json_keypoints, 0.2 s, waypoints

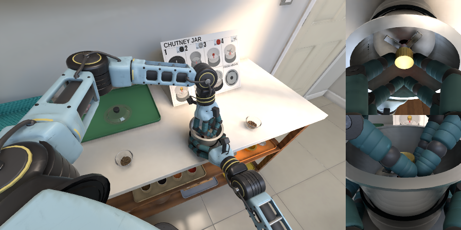R 471 114 34, 55 79 -28, 82 -57 0, 103, tips 19 -58 132, 19 62 132, -19 66 131, -19 -64 131. L 473 109 78, -10 -29 -95, 95 -32 0, 19, tips 18 19 130, 19 -16 131, -19 -6 127, -19 7 127. Base. Head 32 48. Camera 120 43 546, 56 36 -74, 54 -84 0
{"right": {"points": [405.3, 19.4, 67.9, 420.7, 149.0, 34.1, 521.6, 78.7, 34.3], "thumb": [19.0, -57.6, 132.0], "index": [18.6, 61.6, 132.3], "middle": [-18.6, 65.9, 130.6], "ring": [-18.6, -63.9, 131.4]}, "left": {"points": [484.9, 143.9, 191.9, 491.8, 103.0, 77.6, 455.2, 115.3, 77.6], "thumb": [18.4, 18.5, 130.5], "index": [18.6, -16.3, 130.9], "middle": [-18.6, -5.9, 127.0], "ring": [-18.6, 7.5, 127.5]}, "base": [0.0, 0.0, 0.000], "head": [0.566, 0.838]}

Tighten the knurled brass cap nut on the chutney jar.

{"right": {"points": [405.4, 20.7, 67.3, 426.8, 146.1, 33.5, 515.6, 84.3, 33.6], "thumb": [18.7, -32.9, 134.2], "index": [19.6, 24.6, 136.3], "middle": [-17.6, 21.9, 135.6], "ring": [-17.6, -20.9, 135.4]}, "left": {"points": [498.8, 126.7, 191.1, 463.6, 110.1, 77.0, 460.7, 133.3, 76.9], "thumb": [18.4, 11.5, 128.5], "index": [18.6, -5.3, 126.9], "middle": [-18.6, -5.1, 127.0], "ring": [-18.6, 6.2, 127.5]}, "base": [-0.2, 0.6, -0.001], "head": [0.563, 0.836]}
